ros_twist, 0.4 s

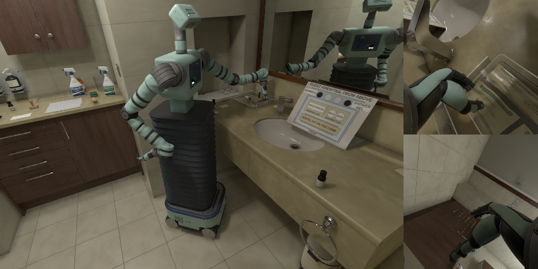R -211 -230 294, -71 62 -34, -60 -78 -18, 81, tips 13 -10 103, 18 89 104, 3 90 105. L 422 588 406, -32 30 -90, -66 60 44, 34, tips 13 -16 105, 17 -63 106, 4 -64 106. Base. Camera 500 -1105 1028, -30 81 -50, 95 31 -6

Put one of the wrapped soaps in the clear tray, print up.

right_twist: {linear: {x: -0.001, y: 0.001, z: 0.000}, angular: {x: 0.00, y: 0.00, z: 0.00}}
right_gripper: {position: 0.081}
right_thumb: {thumb_x: 0.000, thumb_y: 0.000, thumb_z: 0.000}
right_index: {index_x: 0.000, index_y: 0.000, index_z: 0.000}
right_middle: {middle_x: 0.000, middle_y: 0.000, middle_z: 0.000}
left_twist: {linear: {x: 0.006, y: -0.005, z: 0.002}, angular: {x: -0.62, y: -0.70, z: 0.00}}
left_gripper: {position: 0.038}
left_thumb: {thumb_x: 0.000, thumb_y: 0.000, thumb_z: 0.000}
left_index: {index_x: 0.001, index_y: 0.000, index_z: -0.003}
left_middle: {middle_x: 0.000, middle_y: 0.000, middle_z: 0.000}
cmd_vel: {linear: {x: 0.000, y: 0.000}, angular: {z: 0.000}}
